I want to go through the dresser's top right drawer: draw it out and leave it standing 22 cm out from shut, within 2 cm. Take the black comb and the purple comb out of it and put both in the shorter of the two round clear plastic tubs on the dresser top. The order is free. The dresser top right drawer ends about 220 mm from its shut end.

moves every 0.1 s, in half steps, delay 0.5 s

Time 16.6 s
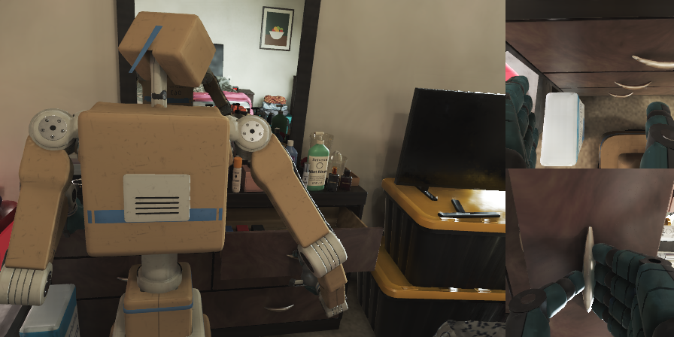C519 R569697557480503598499400503006t500482679i543513683m514513683r486513683l457513683e557626456 L358676543488582556598500520156t500597680i543407683m514407683r486407683l457407683e381642427

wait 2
R499498498t500509496i500495498m500495498r500495498l500495498
R498500496t500502500i500499500m500499500r500499500l500499500
R500500496t500499500i500501500m500501500r500501500l500501500
Rt500498500i500501500m500501500r500501500l500501500
Ri500502499m500502499r500502499l500502499
Rt500497499i500502499m500502499r500502499l500502499
Rt500492500i500509499m500508499r500508499l500508499
Rt500489501i500511500m500514500r500514500l500512500
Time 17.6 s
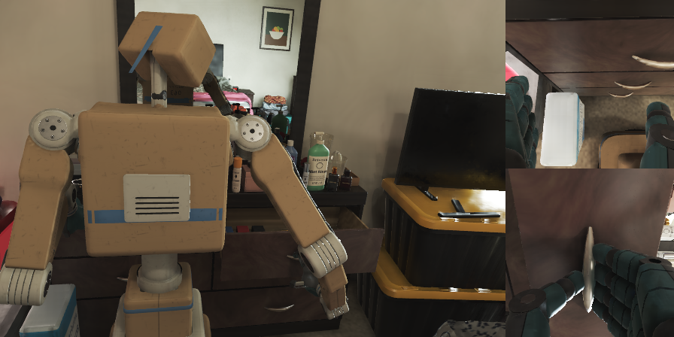C519 R569697556480503598499400503008t500481679i543514684m514514684r486514684l457514684e557626456 L358676543488582556598500520156t500597680i543407683m514407683r486407683l457407683e381642427

Rt500491501m500511500r500511500l500510500
Rm500506500r500506500
hold
hold
hold
hold
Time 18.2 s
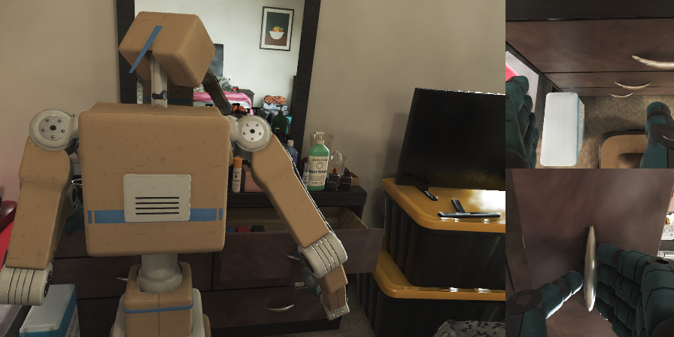C519 R570698556480503598499400503026t500473679i543525683m514525683r486525683l457525683e557626456 L358676543488582556598500520156t500597680i543407683m514407683r486407683l457407683e381642427

R499496498
hold
R499498494
R501498488
R503496479
R504492467
R507476463500498500500
R514446474498494501500
R517418490496488502500
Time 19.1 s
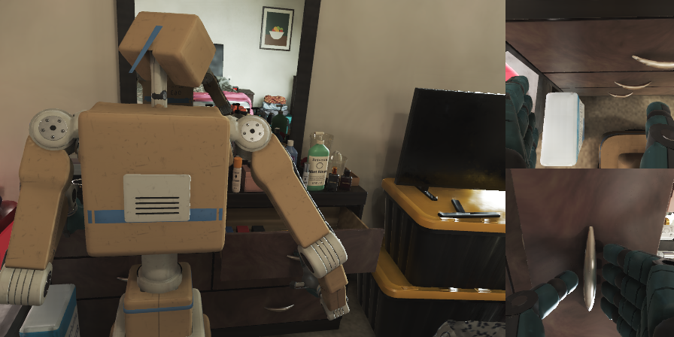C519 R570698555480503598499400503033t500469680i543528683m514528683r486528683l457528683e557626455 L358676543488582556598500520156t500597680i543407683m514407683r486407683l457407683e381642427

R518400505493484503500
R514392516491482504500
R507392525488480503500
R499396536485480505500
R488404550482482504500
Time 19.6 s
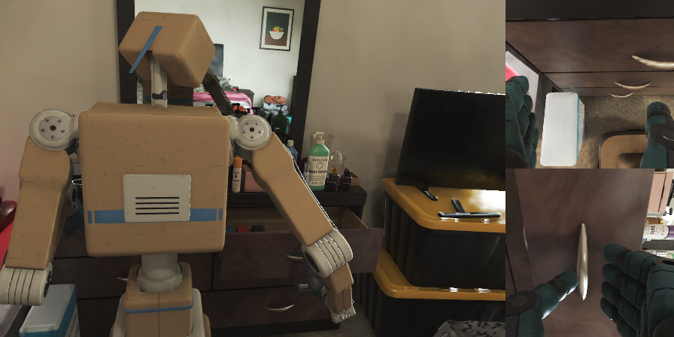C519 R572690548477504597499400504033t500469680i543528683m514528683r486528683l457528683e563615448 L358676543488582556598500520156t500597680i543407683m514407683r486407683l457407683e381642427

R475418565479484503500
R463438581478486501500
R456458589478488499500
R450478592476492496500
R447494589474498492500
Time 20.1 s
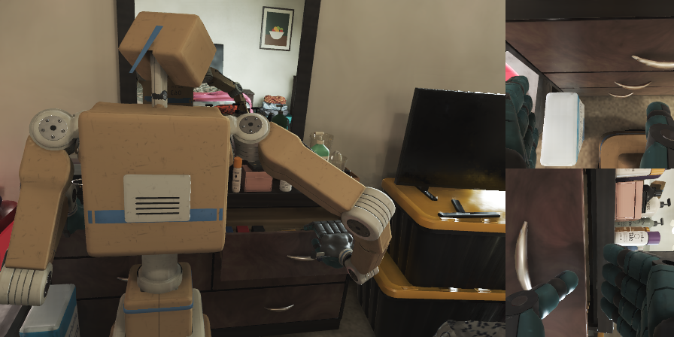C519 R575663554460516590501402518033t500469680i543528683m514528683r486528683l457528683e585580454 L358676543488582556598500520156t500597680i543407683m514407683r486407683l457407683e381642427

R445508581473502489500
R445518566470504483500
R449522546469504481500
R456524529469504481500
R465520519469506481500
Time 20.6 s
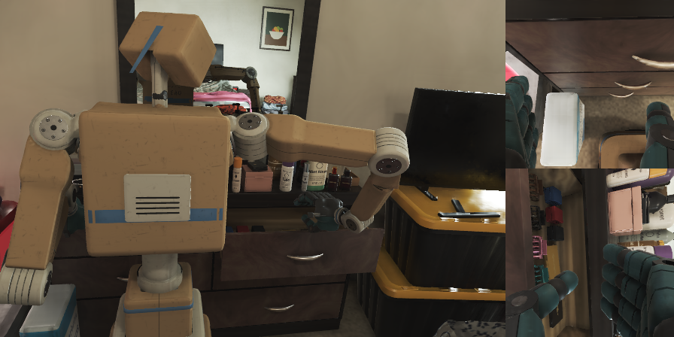C519 R563653577451537579497409541033t500469680i543528683m514528683r486528683l457528683e594556484 L358676543488582556598500520156t500597680i543407683m514407683r486407683l457407683e381642427

R467516509469504481500
R470508501468504480500
R473500499468506480500
R479492497469506481500
R481486491470504483500
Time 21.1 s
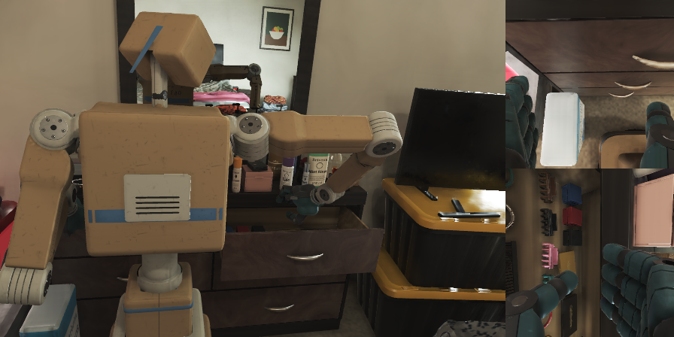C519 R550660590461565565486426566034t500469680i543528683m514528683r486528683l457528683e594555496 L358676543488582556598500520156t500597680i543407683m514407683r486407683l457407683e381642427

R485482487468504484500
R487478486467504482500
R492476488468502484500
R498476490467502487500
R500480491467504487500
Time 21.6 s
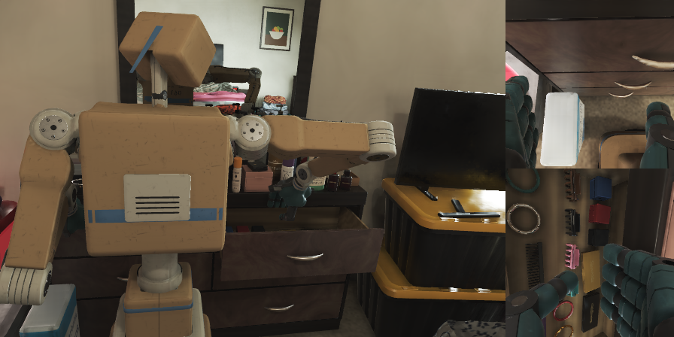C519 R544662591478587544479452585034t500469680i543528683m514528683r486528683l457528683e594563501 L358676543488582556598500520156t500597680i543407683m514407683r486407683l457407683e381642427

R500484496472502487500
R501488497475502490500
R502492499482502491500
R501496497491502495500
hold
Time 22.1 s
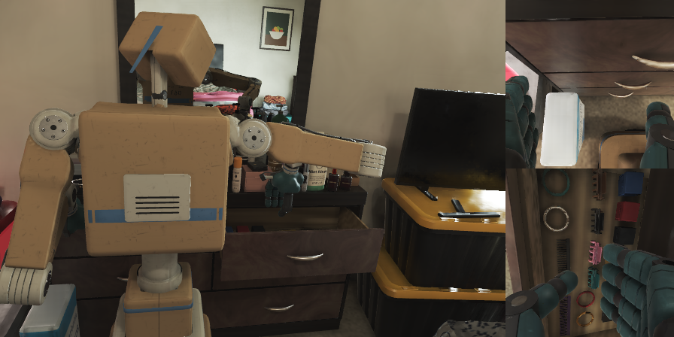C519 R542657588493598517477482596034t500469680i543528683m514528683r486528683l457528683e590584510 L358676543488582556598500520156t500597680i543407683m514407683r486407683l457407683e381642427

hold
hold
Rt500484501i500495501m500495501r500495501l500495501
Ri500494500m500494500r500494500l500494500
R499496498t500484501i500493500m500493500r500493500l500493500
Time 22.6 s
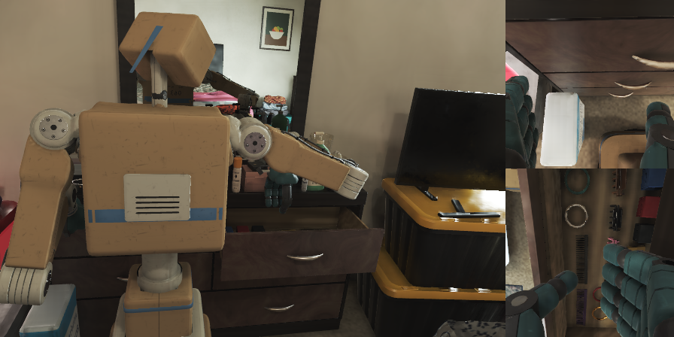C519 R543655588500600500478500598034t500469680i543528683m514528683r486528683l457528683e584596517 L358676543488582556598500520156t500597680i543407683m514407683r486407683l457407683e381642426

Rt500485500i500492499m500492499r500492499l500492499
Ri500492499m500492499r500492499l500492499
Ri500492499m500492499r500492499l500492499
Ri500492499m500492499r500492499l500492499
Ri500492498m500492498r500492498l500492498
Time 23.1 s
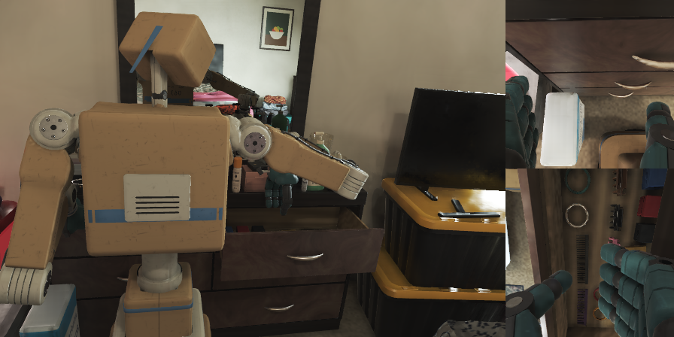C519 R543655588500600500478500598040t500457681i543523684m514523684r486523684l457523684e584597517 L358676543488582556598500520156t500597680i543407683m514407683r486407683l457407683e381642426

Ri500493498m500493498r500493498l500493498
hold
hold
R503534501
R504574503i500499500m500499500r500499500l500499500
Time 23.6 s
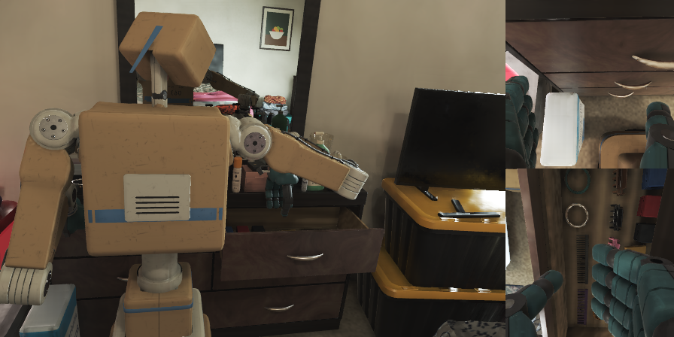C519 R543655588500600501479500598038t500447681i543511682m514511682r486511682l457511682e584597517 L358676543488582556598500520156t500597680i543407683m514407683r486407683l457407683e381642426

R505596502500498500500
R505600502
R505602502
R503600501
R500596500
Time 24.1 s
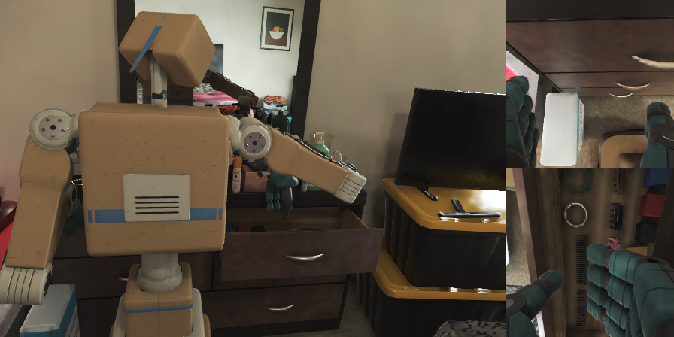C519 R544663588500600500479500598035t500447681i543507681m514507681r486507681l457507681e580605515 L358676543488582556598500520156t500597680i543407683m514407683r486407683l457407683e381642426

R500588500
R499576498
R499558498
R499532498
hold
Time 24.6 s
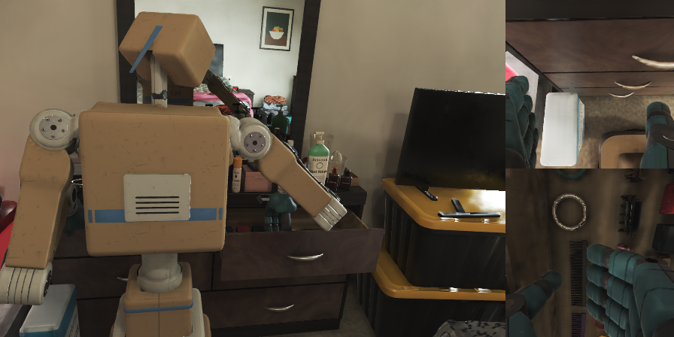C519 R545691589500600500478500597034t500447681i543507681m514507681r486507681l457507681e567624510 L358676543488582556598500520156t500597680i543407683m514407683r486407683l457407683e381642426

hold
hold
R499498498
R497500499
R496504497
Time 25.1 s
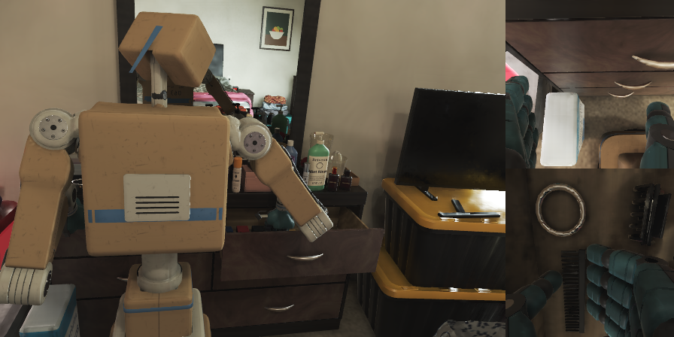C519 R545704589500600500478500597034t500447681i543507681m514507681r486507681l457507681e560631509 L358676543488582556598500520156t500597680i543407683m514407683r486407683l457407683e381642427

R496504497500502500500
R496506497
R497506499
R499506498
R499506498
R499506498
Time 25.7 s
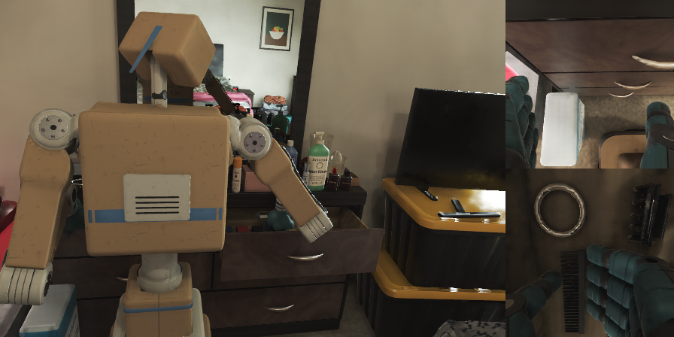C519 R545705589500600500478500598034t500447681i543507681m514507681r486507681l457507681e559632508 L358676543488582556598500520156t500597680i543407683m514407683r486407683l457407683e381642427

R499506498
R499508498
R499508498
R499506498t500499499
R499506498
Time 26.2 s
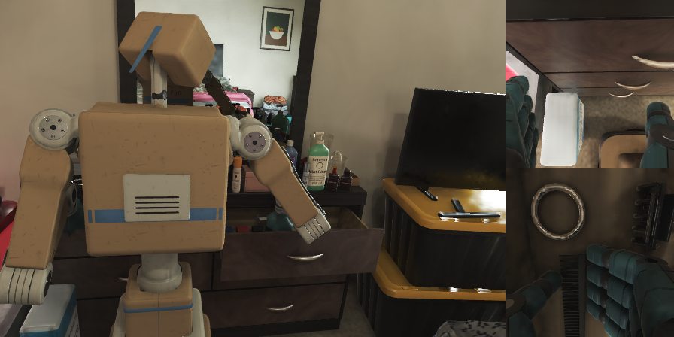C519 R545708589500600500478500598034t500447681i543507681m514507681r486507681l457507681e558633508 L358676543488582556598500520156t500597680i543407683m514407683r486407683l457407683e381642427

R499496498
hold
hold
Rt500500501
hold
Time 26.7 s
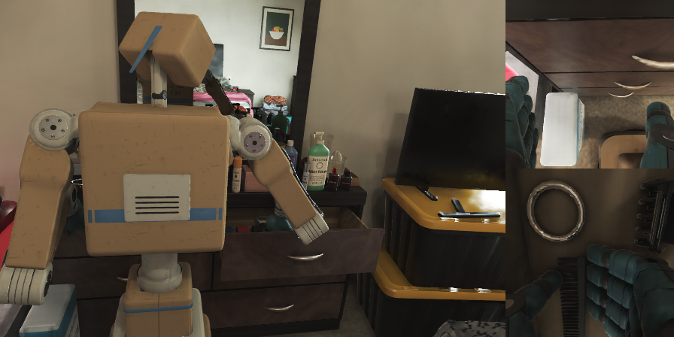C519 R545710589500600500478500598034t500447680i543507681m514507681r486507681l457507681e556634509 L358676543488582556598500520156t500597680i543407683m514407683r486407683l457407683e381642427

Rt500500502
Rt500504500i500502503m500502503r500502503l500502503
Rt500500499i500501503m500501503r500501503l500501503
Rt500500499i500503502m500503502r500503502l500503502
Rt500504499i500502500m500502500r500502500l500502500
Rt500504500
Rt500506500i500499500m500499500r500499500l500499500
Rt500505500i500498500m500498500r500498500l500498500
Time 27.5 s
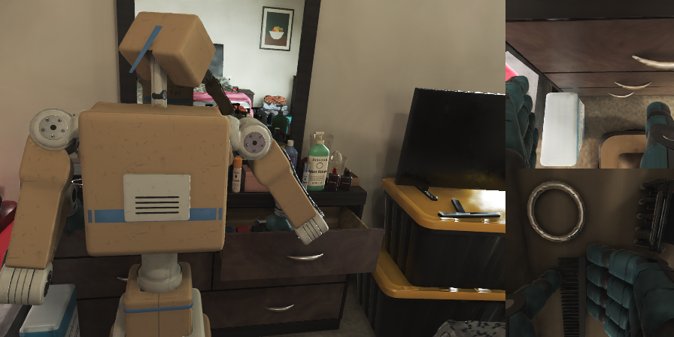C519 R545710589500600500478500598035t500447681i543508682m514508682r486508682l457508682e557634508 L358676543488582556598500520156t500597680i543407683m514407683r486407683l457407683e381642427

Rt500505500i500497500m500497500r500497500l500497500
Rt500506499i500497499m500497499r500497499l500497499
Rt500503500
Rt500503500i500498500m500498500r500498500l500498500
Rt500503500
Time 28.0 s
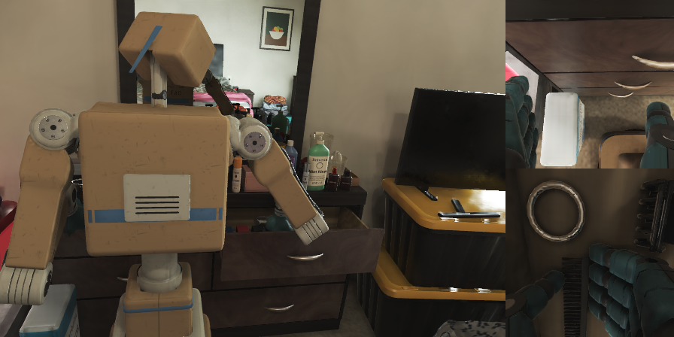C519 R545710589500600500478500598032t500452680i543509683m514509683r486509683l457509683e557634508 L358676543488582556598500520156t500597680i543407683m514407683r486407683l457407683e381642427

Rt500504500
R499496498t500505500i500499500m500499500r500499500l500499500
R499494498t500506499i500498499m500498499r500498499l500498499
Rt500506499
Rt500506499
R499494498t500505499
Rt500505500i500499500m500499500r500499500l500499500
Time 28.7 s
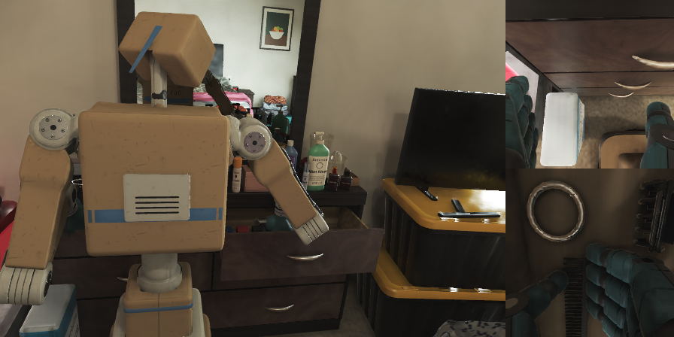C519 R545710589500600500478500598023t500457680i543506683m514506683r486506683l457506683e557633508 L358676543488582556598500520156t500597680i543407683m514407683r486407683l457407683e381642427

Rt500505499
Rt500497501i500503501m500503501r500503501l500503501
Rt500501501i500502501m500502501r500502501l500502501
Rt500502500
Rt500504500i500499500m500499500r500499500l500499500
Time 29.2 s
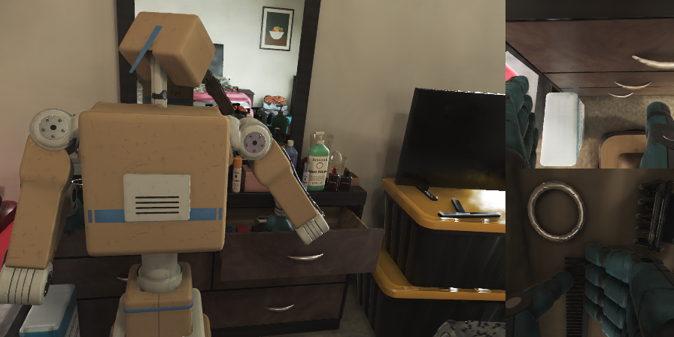C519 R545709589500600500478500598015t500463679i543504682m514504682r486504682l457504682e557633508 L358676543488582556598500520156t500597680i543407683m514407683r486407683l457407683e381642427

Rt500501501i500502501m500502501r500502501l500502501
Rt500503501
Rt500503501
Rt500504500i500501500m500501500r500501500l500501500
Rt500505500
Rt500505500
Rt500503499i500498499m500498499r500498499l500498499
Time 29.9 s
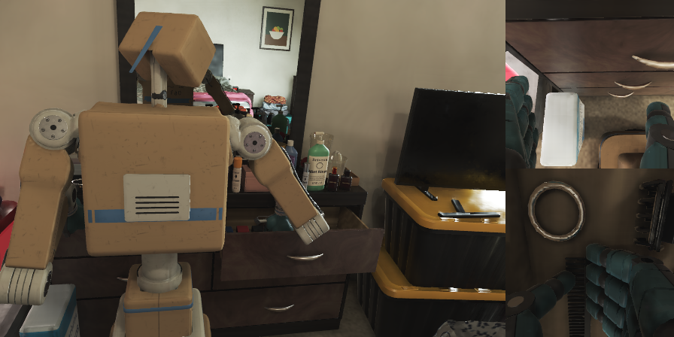C519 R545710589500600500478500598015t500466680i543506683m514506683r486506683l457506683e557633508 L358676543488582556598500520156t500597680i543407683m514407683r486407683l457407683e381642427

Rt500510497i500495498m500495498r500495498l500495498
Rt500517494i500492497m500492497r500492497l500492497
R499490498t500519493i500491496m500491496r500491496l500491496
R499470498
R499446498502502499500
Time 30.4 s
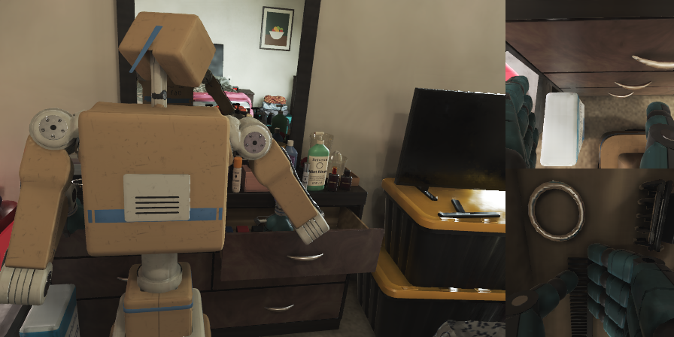C519 R545709589500600500478500598013t500469680i543508684m514508684r486508684l457508684e557633508 L358676543488582556598500520156t500597680i543407683m514407683r486407683l457407683e381642427

R502426499
R505412497500502500500
R511400499
R516394497
R519392498
R522392499
R524392500499502503500
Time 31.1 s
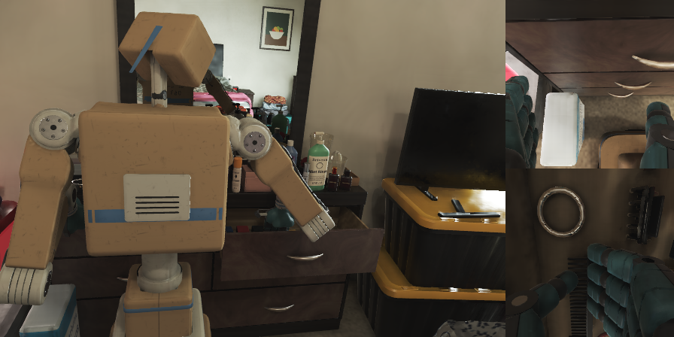C519 R545697589501600501480499598013t500469680i543507684m514507684r486507684l457507684e565627508 L358676543488582556598500520156t500597680i543407683m514407683r486407683l457407683e381642427

R527394501497504504500
R536400501493508508500
R551408505491516513500
R571428511490522516500
R588444514490526516500
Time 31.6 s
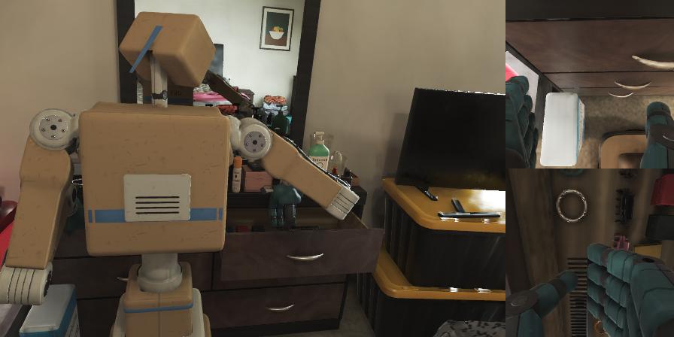C519 R550670589501600502480499598013t500469680i543507684m514507684r486507684l457507684e583601512 L358676543488582556598500520156t500597680i543407683m514407683r486407683l457407683e381642426

R597454514493526514500
R596454517498524510500
R593452518503524507500
R588448523509526509500
R582442530513528509500
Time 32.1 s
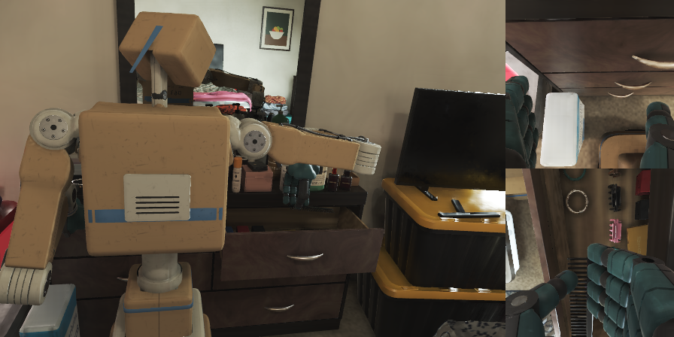C519 R564648590491599495493505600013t500469680i543507684m514507684r486507684l457507684e591570515 L358676543488582556598500520156t500597680i543407683m514407683r486407683l457407683e381642426

R576438535518528509500
R567438539519528509500
R562438542520528510500
R553438542522526509500
R546438542525526510500
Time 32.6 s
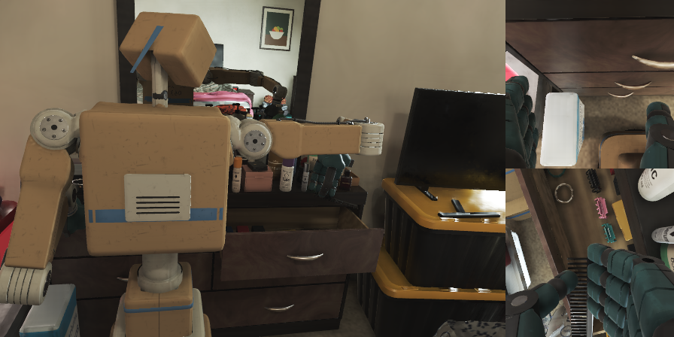C519 R589635597478598500517504599013t500469680i543507684m514507684r486507684l457507684e591559516 L358676543488582556598500520156t500597680i543407683m514407683r486407683l457407683e381641426

R541434545525524510500
R536434545525524510500
R527436549527524511500
R519436551527522511500
R512434554528522513500
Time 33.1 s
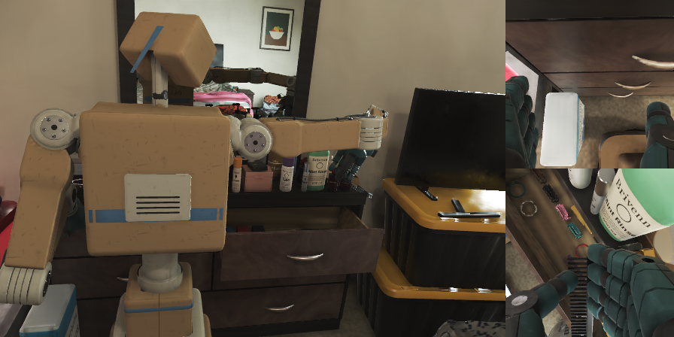C519 R606620609471592524542490590013t500469680i543507684m514507684r486507684l457507684e590556518 L358676543488582556598500520156t500597680i543407683m514407683r486407683l457407683e381641426

R505436557527520516500
R499438558527520516500
R492440559527518516500
R488442559526518519500
R484448560527516520500
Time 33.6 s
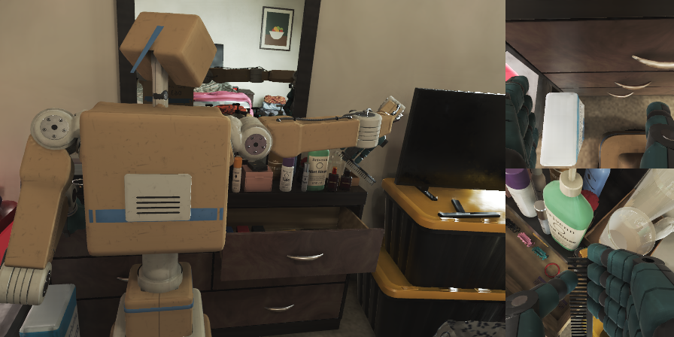C519 R615603624469580551562476575013t500469680i543507684m514507684r486507684l457507684e589556521 L358676543488582556598500520156t500597680i543407683m514407683r486407683l457407683e380641426

R482456561526516523500
R482464559526514523500
R480470560526514523500
R477474559524514524500
R475480556524512522500
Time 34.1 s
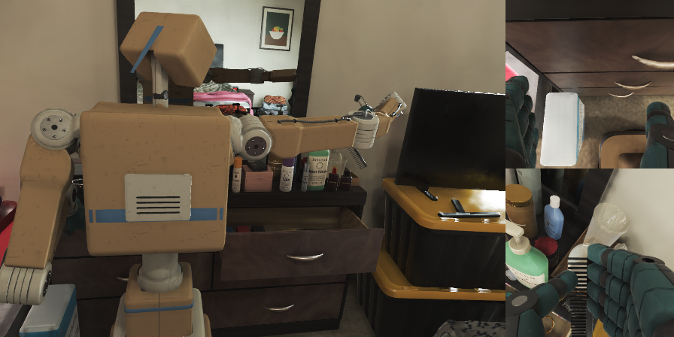C519 R614587642468559574578472556013t500469680i543507684m514507684r486507684l457507684e588559526 L358676543488582556598500520156t500597680i543407683m514407683r486407683l457407683e381641426

R477484550521512521500
R482488542517512518500
R483490530513508514500
R491492513508504507500
hold
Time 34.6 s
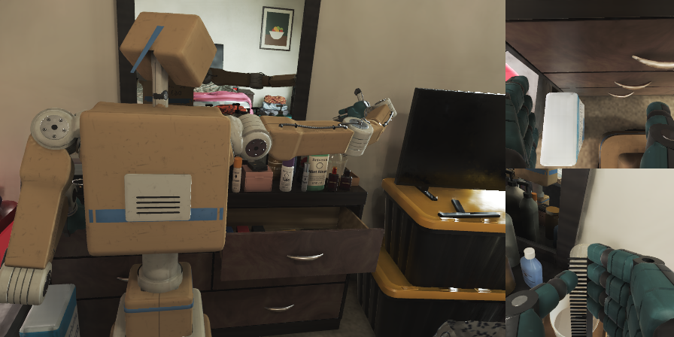C519 R609579660468534589589480540013t500469680i543507684m514507684r486507684l457507684e585567532 L358676543488582556598500520156t500597680i543407683m514407683r486407683l457407683e381641426

R497496495
hold
hold
hold
R495494494
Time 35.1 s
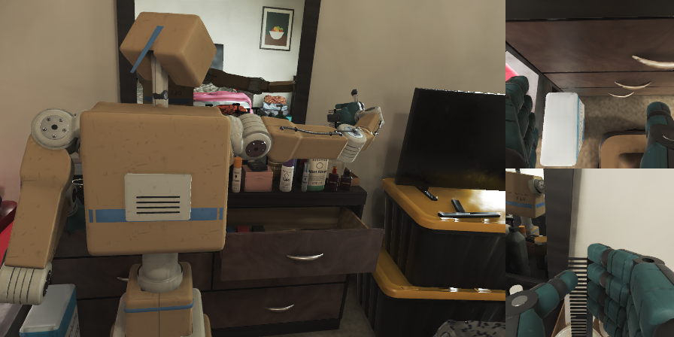C519 R606576669471519594594487531013t500469680i543507684m514507684r486507684l457507684e583572535 L358676543488582556598500520156t500597680i543407683m514407683r486407683l457407683e381641426

hold
R495494494
hold
hold
R500528496
R504562494
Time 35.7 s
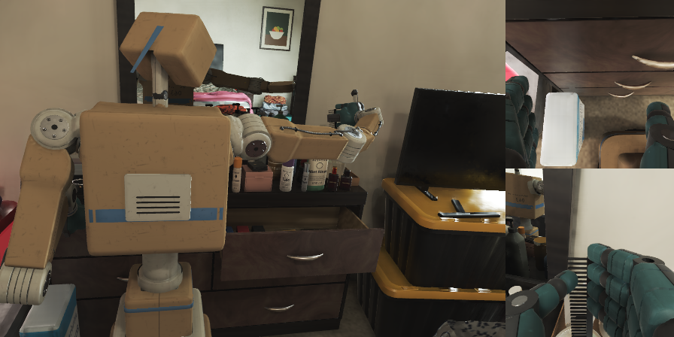C519 R605576669471519594594487531013t500469680i543507684m514507684r486507684l457507684e583572535 L358676543488582556598500520156t500597680i543407683m514407683r486407683l457407683e381641426

R504582494
R504582494
R502576495
R500564496
R499550494
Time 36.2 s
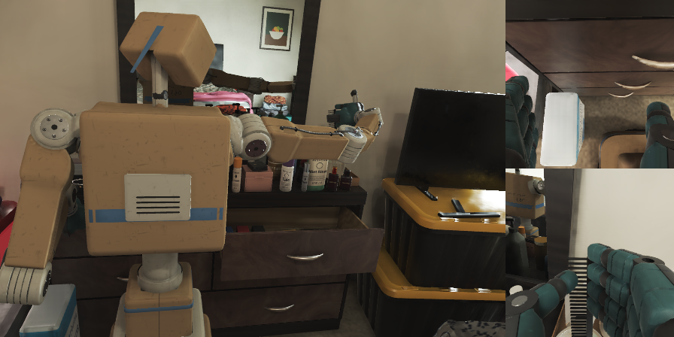C519 R605581668471519594594487531013t500469680i543507684m514507684r486507684l457507684e583575535 L358676543488582556598500520156t500597680i543407683m514407683r486407683l457407683e381641426

R499540494
R499534494
R500526496
R498512496
R497500495499502498500
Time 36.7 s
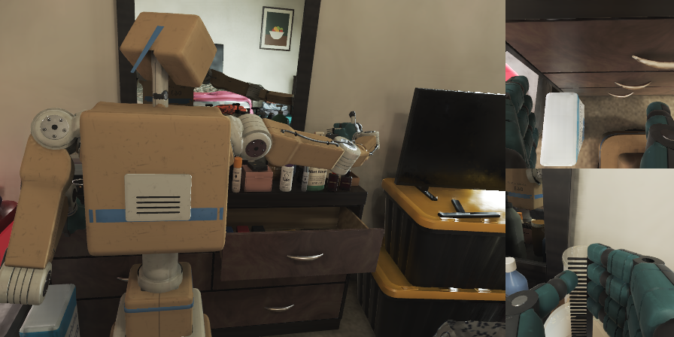C519 R607602668471518594594487532013t500469680i543507684m514507684r486507684l457507684e579585537 L358676543488582556598500520156t500597680i543407683m514407683r486407683l457407683e381641426

hold
R497494495
Rt500494500i500503499m500503499r500503499l500503499
Rt500484501i500505499m500505499r500505499l500505499
Rt500482502
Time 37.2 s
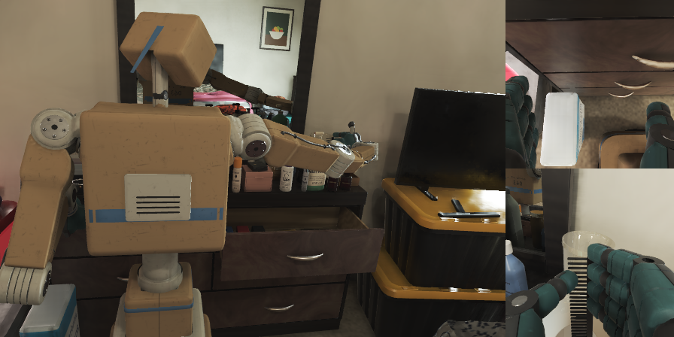C519 R607610668471518594594487532013t500469680i543507684m514507684r486507684l457507684e578587539 L358676543488582556598500520156t500597680i543407683m514407683r486407683l457407683e381641426

Rt500483501i500500498m500500498r500500498l500500498
Rt500485499i500496498m500496498r500496498l500496498
hold
Rt500494499i500497499m500497499r500497499l500497499
hold
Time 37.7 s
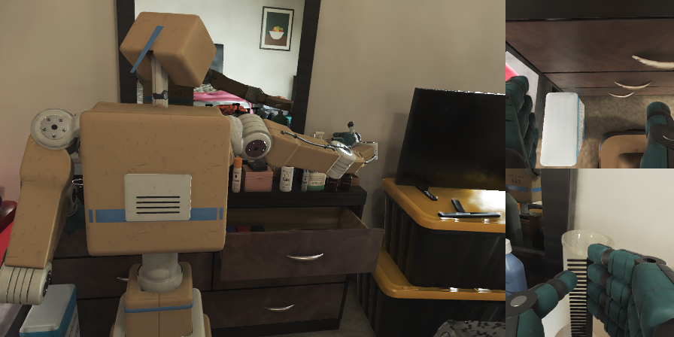C519 R607610668472519594594487531021t500463681i543510683m514510683r486510683l457510683e578587539 L358676543488582556598500520156t500597680i543407683m514407683r486407683l457407683e381641426

hold
hold
hold
hold
R497492495
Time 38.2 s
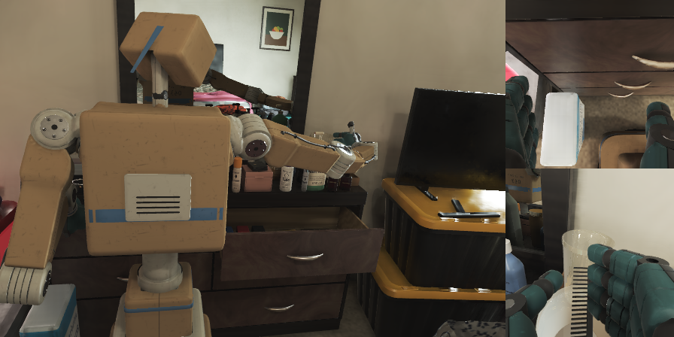C519 R607610668472519594594487531035t500446680i543507681m514507681r486507681l457507681e578587539 L358676543488582556598500520156t500597680i543407683m514407683r486407683l457407683e381641426

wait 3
R502460486
R509428472498498496500
R523422450492494488500
R534444436486490480500
R535468428484486475500
R526492428481484474500
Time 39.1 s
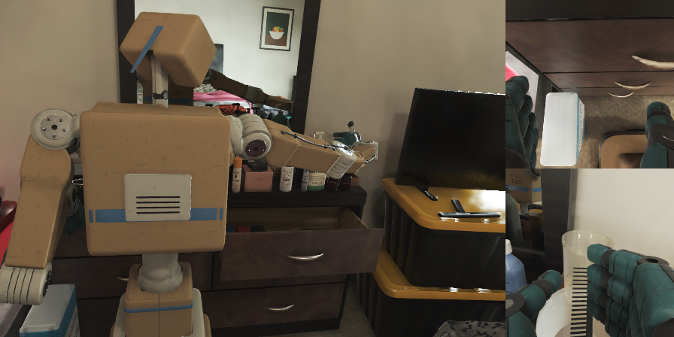C519 R607609668472519594594487531035t500446680i543507681m514507681r486507681l457507681e579586537 L358676543488582556598500520156t500597680i543407683m514407683r486407683l457407683e381641426

R517504428480482476500
R507508426478478477500
R502512424476478478500
R497516424477476480500
R493522424479476479500
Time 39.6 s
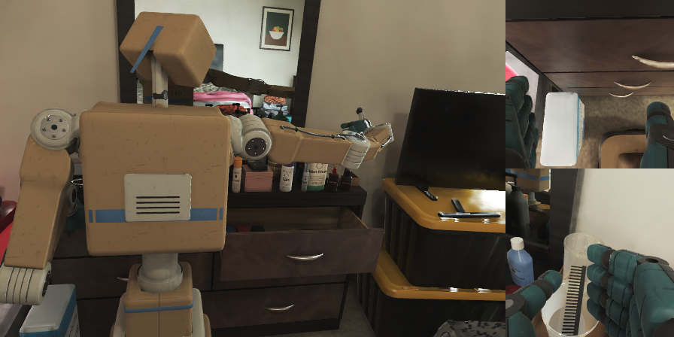C519 R615596653469534589588476540035t500446680i543507680m514507680r486507680l457507680e587572528 L358676543488582556598500520156t500597680i543407683m514407683r486407683l457407683e380641426

R490528427480476481500
R486532432478474482500
R480534439478472482500
R476538445478474482500
R475540446478474482500
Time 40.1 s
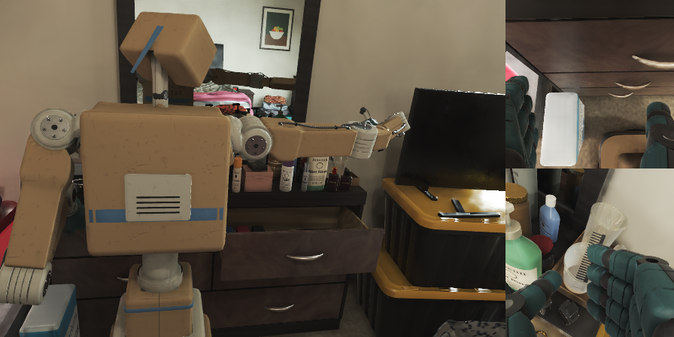C519 R618600634462557573573470562035t500446680i543507680m514507680r486507680l457507680e589563522 L358676543488582556598500520156t500597680i543407683m514407683r486407683l457407683e380641426

R475542447478474482500
R474546450481474483500
R473550453481474483500
R473552457480476481500
R472554460481476478500
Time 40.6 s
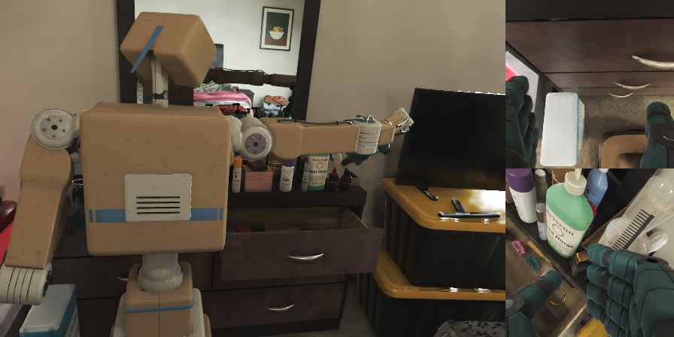C519 R614611618459576550551473582035t500446680i543507680m514507680r486507680l457507680e590560519 L358676543488582556598500520156t500597680i543407683m514407683r486407683l457407683e380641426

R470556463482474480500
R468556469484474479500
R464558475485476478500
R466560479486476476500
R468560484488476475500
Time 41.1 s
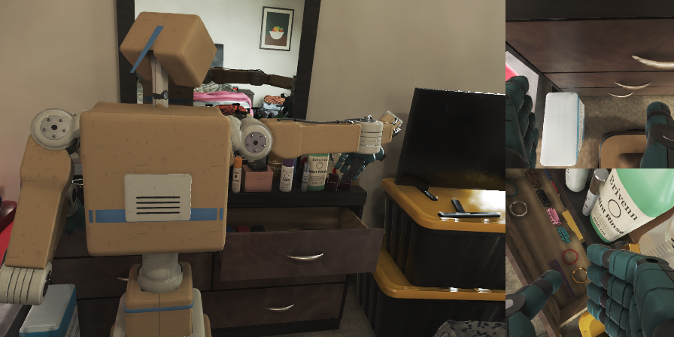C519 R609626606465590526525483595035t500446680i543507680m514507680r486507680l457507680e591561517 L358676543488582556598500520156t500597680i543407683m514407683r486407683l457407683e381641426

R473562489493476475500
R479570492496478473500
R487584495497482479500
R491596500499488487500
R496602502
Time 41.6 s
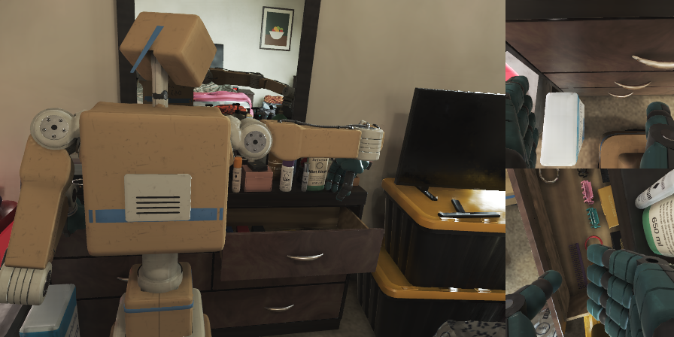C519 R601643599482598506499494600035t500446680i543507680m514507680r486507680l457507680e591569516 L358676543488582556598500520156t500597680i543407683m514407683r486407683l457407683e381642426

R498602501501498497500
R498602501
R498600501
R500596500
R500588500
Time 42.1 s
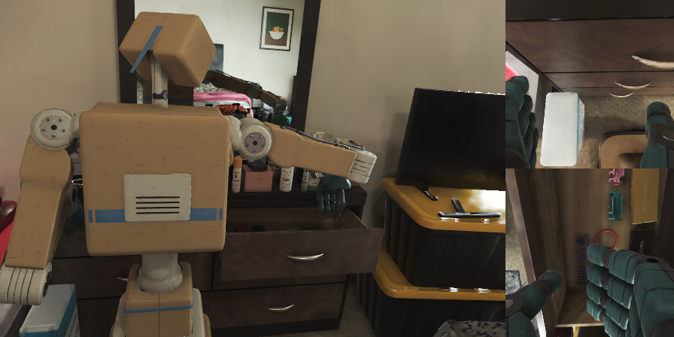C519 R597666599499600500482500598035t500446680i543507680m514507680r486507680l457507680e586591518 L358676543488582556598500520156t500597680i543407683m514407683r486407683l457407683e381642426

R499574498
R501560497
R503532496
R501506497
hold
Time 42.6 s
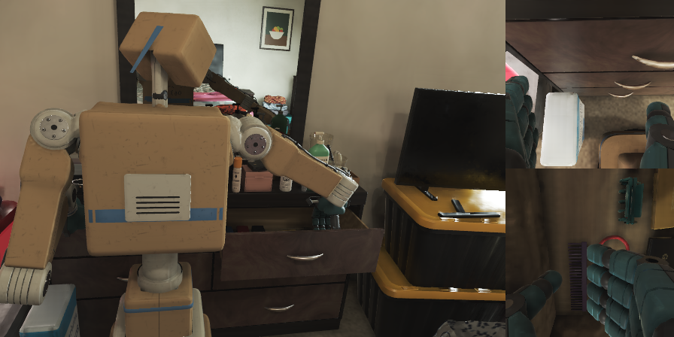C519 R597694600499600500481500598035t500446680i543507680m514507680r486507680l457507680e575609523 L358676543488582556598500520156t500597680i543407683m514407683r486407683l457407683e381641426

R499496498502502499500
Rt500501500
hold
hold
hold
